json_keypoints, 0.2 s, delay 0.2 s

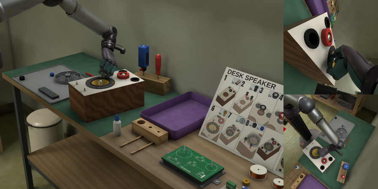R 550 -184 134, -63 2 -78, -12 -99 8, 0, tips 18 34 106, 19 55 108, 6 43 72, -10 40 65, -21 39 58. Base. Camera -424 -1495 821, 62 66 -43, 73 -68 1
{"arm": {"points": [625.7, -186.2, 227.6, 551.5, -174.1, 133.6, 549.0, -193.9, 135.1], "thumb": [17.7, 34.4, 105.7], "index": [18.8, 54.9, 107.9], "middle": [6.2, 42.9, 72.5], "ring": [-9.6, 40.1, 64.7], "little": [-21.3, 39.1, 58.3]}, "base": [0.0, 0.0, 0.000]}

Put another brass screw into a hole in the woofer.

{"arm": {"points": [625.8, -186.2, 227.0, 551.8, -171.1, 132.8, 548.6, -196.9, 134.8], "thumb": [17.6, 30.4, 106.3], "index": [17.7, 58.3, 108.1], "middle": [6.3, 43.1, 73.1], "ring": [-9.6, 40.2, 64.6], "little": [-21.4, 39.1, 58.9]}, "base": [-0.1, -0.1, 0.000]}
